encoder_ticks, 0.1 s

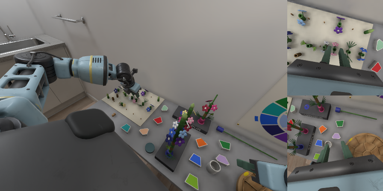R joints 128 43 -104 128 -114 62 58, 474 -100 147, 41 28 -87, 56 -83 0, 38. L joints 117 77 -106 107 -109 59 42, 512 457 60, 36 4 -93, 10 -99 0, 25. Torso joints 398. Base. Head 44 42. Camera 177 58 523, 53 52 -67, 70 -71 0
3502,2532,860,3500,754,2749,2711,38,3385,2929,847,3263,808,2717,2522,25,398,0,0,2048,2553,2528

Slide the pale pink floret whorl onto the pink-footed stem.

3502,2532,860,3500,754,2749,2712,38,3371,2919,827,3252,787,2687,2545,25,398,0,0,2048,2553,2528
